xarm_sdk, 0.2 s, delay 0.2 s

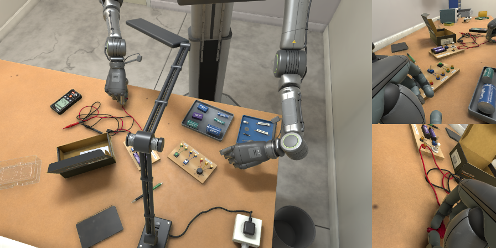R 290 -453 -2, 0 0 -100, 98 -17 0, 0, tips 19 40 128, 22 63 131, 8 54 74, -12 51 66, -26 50 60. L 620 -19 59, -44 -29 -85, -27 95 -18, 14, tips 20 -34 128, 21 -78 130, 8 -52 88, -12 -48 78, -26 -47 71. Camera 1065 -216 960, -54 3 -84, 8 100 -1
right.set_servo_cartesian([290.2, -453.1, -1.8, -180.0, 0.2, 80.0])
right.set_gripper_position(1)
right.move_thumb(19.4, 40.3, 127.6)
right.move_index(22.4, 62.8, 130.7)
right.move_middle(7.9, 53.8, 74.2)
right.move_ring(-12.0, 51.4, 66.4)
right.move_little(-26.2, 50.1, 60.4)
left.set_servo_cartesian([619.7, -19.0, 59.2, -167.9, -29.9, -170.3])
left.set_gripper_position(103)
left.move_thumb(20.4, -33.6, 128.1)
left.move_index(20.7, -78.3, 129.7)
left.move_middle(7.7, -52.2, 87.9)
left.move_ring(-11.6, -47.5, 78.1)
left.move_little(-25.6, -46.7, 70.8)

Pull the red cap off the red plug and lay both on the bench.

right.set_servo_cartesian([290.7, -453.9, 9.9, -180.0, 0.2, 80.1])
right.set_gripper_position(91)
right.move_thumb(20.5, 33.8, 127.6)
right.move_index(21.4, 75.9, 129.7)
right.move_middle(7.9, 51.1, 84.6)
right.move_ring(-11.9, 48.4, 75.4)
right.move_little(-25.6, 47.2, 67.0)
left.set_servo_cartesian([619.2, -19.1, 94.9, -167.8, -30.2, -170.4])
left.set_gripper_position(205)
left.move_thumb(19.5, -24.5, 128.1)
left.move_index(19.9, -87.0, 129.7)
left.move_middle(7.7, -52.3, 88.0)
left.move_ring(-11.6, -46.9, 77.4)
left.move_little(-25.5, -46.5, 70.2)
